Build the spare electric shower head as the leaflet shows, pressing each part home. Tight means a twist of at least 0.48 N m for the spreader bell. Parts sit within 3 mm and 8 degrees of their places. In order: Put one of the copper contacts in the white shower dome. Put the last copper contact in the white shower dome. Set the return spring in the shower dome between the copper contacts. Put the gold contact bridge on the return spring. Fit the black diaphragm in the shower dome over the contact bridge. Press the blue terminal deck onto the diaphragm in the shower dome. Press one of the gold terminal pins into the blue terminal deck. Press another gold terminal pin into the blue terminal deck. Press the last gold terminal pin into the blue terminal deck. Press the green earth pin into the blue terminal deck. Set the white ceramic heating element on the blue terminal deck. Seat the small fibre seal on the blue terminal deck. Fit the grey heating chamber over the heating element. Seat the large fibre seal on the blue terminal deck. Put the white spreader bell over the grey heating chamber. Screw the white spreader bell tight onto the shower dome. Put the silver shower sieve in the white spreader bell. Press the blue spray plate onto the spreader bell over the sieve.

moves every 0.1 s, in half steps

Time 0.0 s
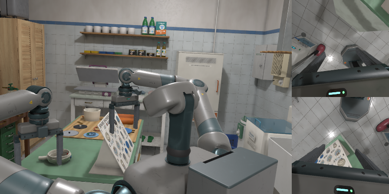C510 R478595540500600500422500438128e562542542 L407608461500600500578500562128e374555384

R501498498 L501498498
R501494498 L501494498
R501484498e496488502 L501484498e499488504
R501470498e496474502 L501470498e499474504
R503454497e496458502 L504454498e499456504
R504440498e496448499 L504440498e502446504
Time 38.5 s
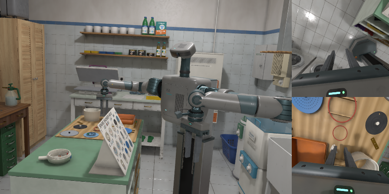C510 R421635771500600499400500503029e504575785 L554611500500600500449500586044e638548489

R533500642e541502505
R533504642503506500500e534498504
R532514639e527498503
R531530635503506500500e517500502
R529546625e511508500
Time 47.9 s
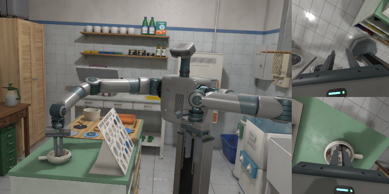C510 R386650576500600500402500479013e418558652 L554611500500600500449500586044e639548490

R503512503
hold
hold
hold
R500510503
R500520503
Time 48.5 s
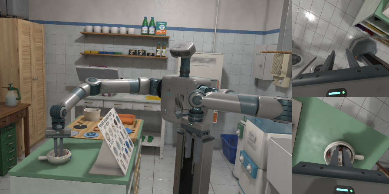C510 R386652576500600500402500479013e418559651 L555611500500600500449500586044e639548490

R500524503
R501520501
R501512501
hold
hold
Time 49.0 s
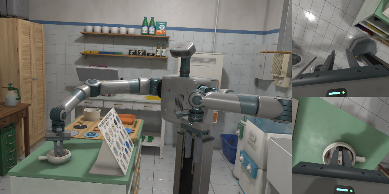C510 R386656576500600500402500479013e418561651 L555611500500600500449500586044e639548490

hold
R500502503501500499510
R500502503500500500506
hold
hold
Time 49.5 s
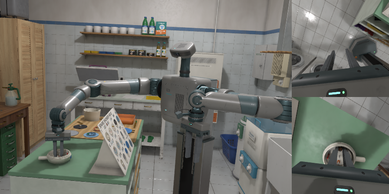C510 R386656576500600500402500479019e418561650 L555611500500600500449500586044e639548490

hold
hold
R500470503e500480494
R502440504
R502414510
R507412525499500499511
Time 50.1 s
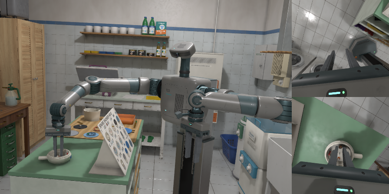C510 R386649576500600500402500479019e418556652 L554611500500600500449500586044e639548490

R511428559
R517450594501502499500
R522470624501504499500
R525484638501506499500
R527492645
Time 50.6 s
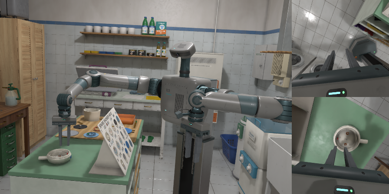C510 R390639596499600500402499481030e415548672 L554611500500600500449500586044e639548490

R529494646500506500500e501488637
R529496646e510490640
R530496645500506497500e517492635
R528498646
R530496645501506499500
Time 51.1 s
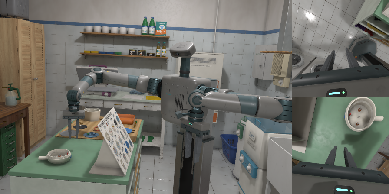C510 R395638622500600499401499484030e417546702 L554611500500600500449500586044e639548490

R528496646501506499500
R530496645501506499500
R530496645501506499500
R528496643501506499500
R528496643501506499500
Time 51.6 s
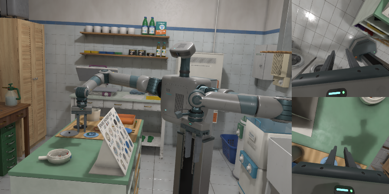C510 R400637652500600499401500488030e427550731 L554611500500600500449500586044e639548490

R528496643501506499500
R528496643501506499500
R528496643500506500500
R530496645501506499500
R530496645503506500500e604552596
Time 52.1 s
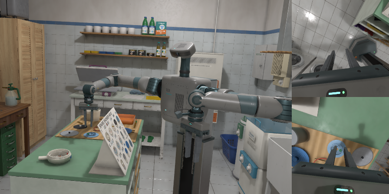C510 R406637684500600499400500492030e446559756 L554611500500600500449500586044e638548489

R528496643503506500500
R530496642
R530496642501506499500
R528496643500506500500e610550561
R530496645500506500500e610548552
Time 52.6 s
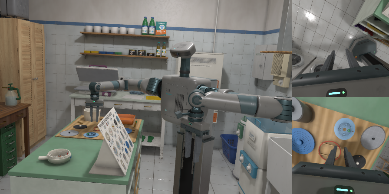C510 R411636713500600499400500496030e469569773 L554611500500600500449500586044e638548489

R530496645501506501500e608544545
R530496645503506500500e599532537
R528496643503506500500e592526530
R528496643501506499500e586522525
R528496643501506499500e583514522
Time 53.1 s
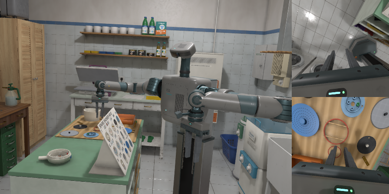C510 R416636739500600499400500500030e490577781 L554611500500600500449500586044e638548489

R530496645503506500500e579482524
R530496645503506500500
R528496643
R528496643501506501500e557490512
R528502643e550498508
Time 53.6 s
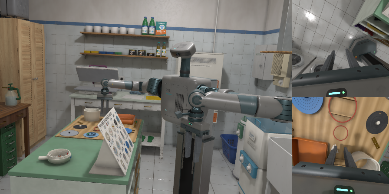C510 R422635771500600499400500504030e504574785 L554611500500600500449500586044e638548489

R528512643501506501500e541502505
R528530638e533506503
R526546628503504500500e521512501
R522560597503504500500
R512566563
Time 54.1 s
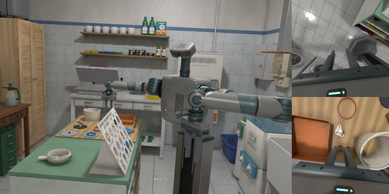C510 R427642795500600499400500507030e511576785 L554611500500600500449500586044e638548489

R508550532
R503528514
hold
hold
hold
hold
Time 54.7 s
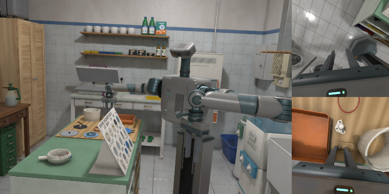C510 R427648799500600500400500508030e511578785 L554611500500600500449500586044e638548489

hold
R503498497
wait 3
R503498500
hold
hold
R504516498500500500496
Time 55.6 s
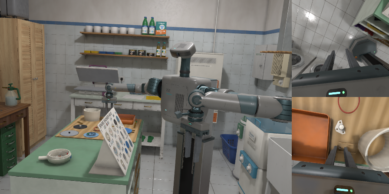C510 R428648799500600500400500508030e511578785 L554611500500600500449500586044e638548489

R507532495
R507540495e504522496
R504534498
R503522500499500501500
hold
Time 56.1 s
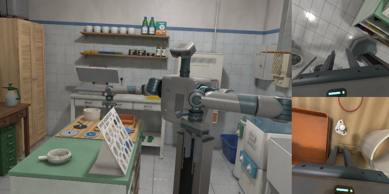C510 R428655798500600500400500508026e512581785 L554611500500600500449500586044e638548489

hold
hold
R501498499500500500474
hold
hold
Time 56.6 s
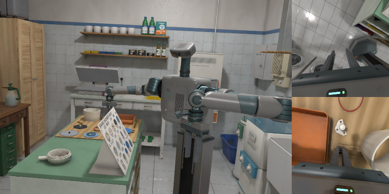C510 R428655798500600500400500508010e512581785 L554611500500600500449500586044e638548489

hold
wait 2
R501464496
R499432486
R493410455500498500500e500470506
R487412423500496500500e489478503
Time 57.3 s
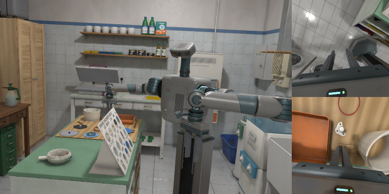C510 R428649797500600500400500508010e512577785 L554610500500600500449500586044e638548489

R480428392e480484501
R476448372499496499500e469488498
R475468362499496499500e460494496
R474482357499494499500e452500493
R474492357499494499500e443500491
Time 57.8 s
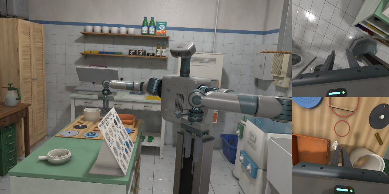C510 R423637771500600501400500504010e506575785 L554611500500600500449500586044e638548489

R473496355497494500500e434498488
R474498357497494500500e429494486
R474500357497494500500e421492482
R474500357499494501500e413486477
R473500355499494501500e403482470
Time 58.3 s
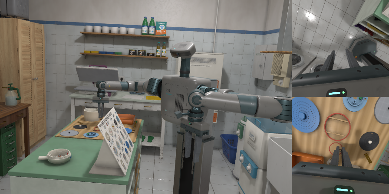C510 R417637742500600500400500500010e491574782 L554611500500600500449500586044e638548489

R473500355499494501500e397478465
R473500355497494500500e392474458
R474500357497494500500e390474451
R476500355497494500500
R474500357499494501500
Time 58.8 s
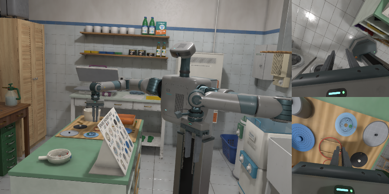C510 R411637712500600500400500496010e469568773 L554611500500600500449500586044e638548489

R474500357499494501500
R474500357500494500500
R474500357499494499500
R473500355497494500500
R473500355497494500500
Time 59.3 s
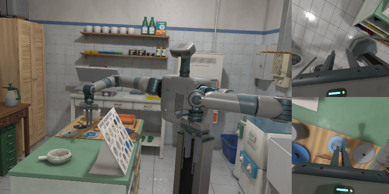C510 R406638686501600501400501492010e446559756 L554611500500600500449500586044e638548489

R474500354499494501500
R474500357499494501500e410458376
R474500357499494501500e415464368
R474500357499494501500e425466366
R473500355499494501500
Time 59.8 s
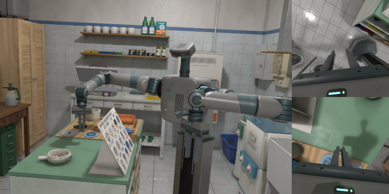C510 R399638653500600501401501488010e427551731 L554611500500600500449500586044e638548489

R474500357499494501500
R473500355499494501500
R474500357499494501500
R474500357499494501500e466494354
R474500357499494501500e474498354
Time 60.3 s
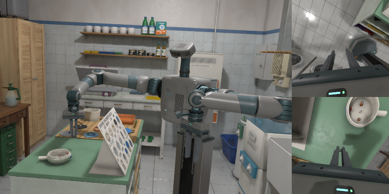C510 R393639624501600501401501484010e417548702 L554611500500600500449500586044e638548489

R472500357499494501500e483498351
R472500357499494501500
R472502357
R475506362499496501500
R480516381499496501500
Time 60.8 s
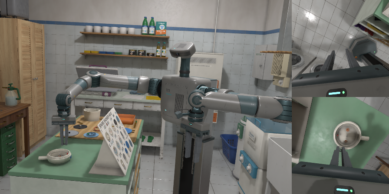C510 R388639597501600501402501480010e415550672 L554611500500600500449500586044e639548490

R482522407
R489520444
hold
hold
hold
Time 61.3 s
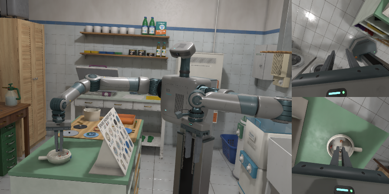C510 R385643582500600501402500479010e417553658 L554611500500600500449500586044e639548490

hold
hold
hold
hold
R499498504
hold
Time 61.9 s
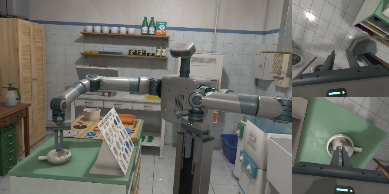C510 R385643582500600500402500479010e417553658 L555611500500600500449500586044e639548490

hold
hold
hold
R502516504
R502532504499498501500
R502540504
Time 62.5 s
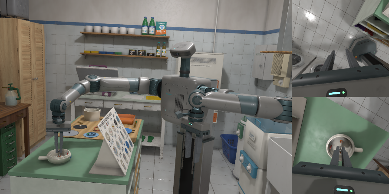C510 R385646582500600500402500478010e416555658 L555611500500600500449500586044e639548490

R500538503
R500528503
R500520503
hold
hold
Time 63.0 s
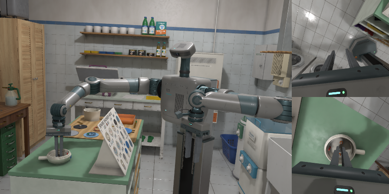C510 R385651582500600500402500478010e417558658 L554611500500600500449500586044e639548490

hold
hold
R500510503
R500522503
R501526501
R501520501
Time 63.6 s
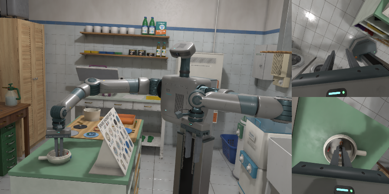C510 R385654582500600500402500478010e417560657 L555611500500600500449500586044e639548490

hold
hold
hold
hold
R500502503499500499510
R500502503499500499507
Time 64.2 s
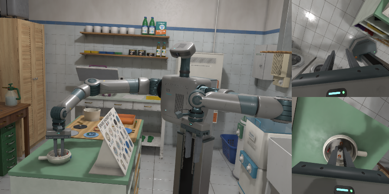C510 R385656582500600500402500478020e417560657 L555611500500600500449500586044e639548490

hold
R500498503500500500500
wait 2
R501468501
R502438504
R500414508
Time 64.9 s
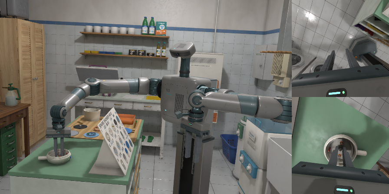C510 R385652582500600500402500478017e416559658 L554611500500600500449500586044e639548490

R501414523500498500526e497448521
R498432555500496500500e492458550
R494454589500494500500e489470580
R492478621501492499500e490484608
R491492636501490499500e493494619
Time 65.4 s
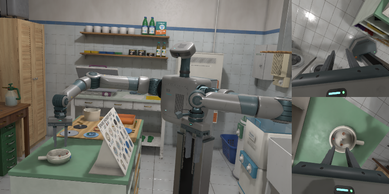C510 R384640594499600500403499475043e415550671 L555611500500600500449500586044e639548490

R490498643500490500500e498498623
R492502642499490499500e505498624
R490502643500490500500
R492504642501488499500
R493504643501488499500
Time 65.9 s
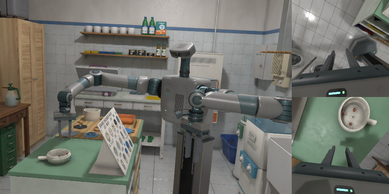C510 R382640622499600499405499468043e416550698 L554611500500600500449500586044e639548490

R492504642501488499500
R490504643501488499500
R490504643501488499500
R490504643500488500500
R493502643500488500500e544512600
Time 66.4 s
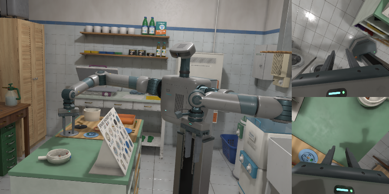C510 R379641651500600500408500460043e423552722 L554611500500600500449500586044e639548490

R493502643500488500500e546510594
R493502643500488500500
R492504642500486500500
R492504642501486499500
R492504642503488500500
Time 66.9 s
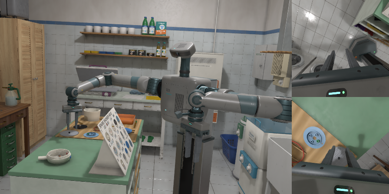C510 R377642677500600499412499452043e434555742 L554611500500600500449500586044e639548489

R492504642503488500500
R492504642501488501500
R492502642500488500500
R492502642500488500500
R492502642500488500500
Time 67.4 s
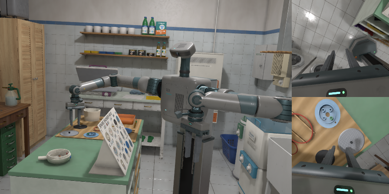C510 R375643709500600499417500444043e445559755 L554611500500600500449500586044e638548489

R492504642501488501500
R493504643501488501500
R493504643501488501500e534514526
R492502642501490501500e528514523
R492504642501490501500
